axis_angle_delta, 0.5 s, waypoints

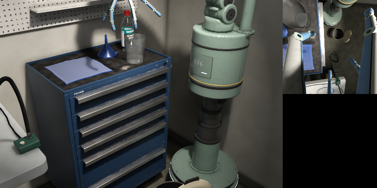R 449 -194 1225, -4 14 -99, 81 58 5, 156, tips 0 -84 192, 138 -45 166, 49 68 192, -49 68 192, -138 -45 166. Camera 1262 857 1561, -57 -68 -47, -76 65 0

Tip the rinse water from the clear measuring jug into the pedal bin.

position: -8.4 -8.3 -3.0; rotation: 0.10 0.07 -0.99 41.3; gripper: 15.9; thumb: 0.0 -0.1 0.0; index: 0.1 0.0 -0.1; middle: 0.1 0.2 0.0; ring: -0.1 0.2 0.0; little: -0.1 0.0 -0.1
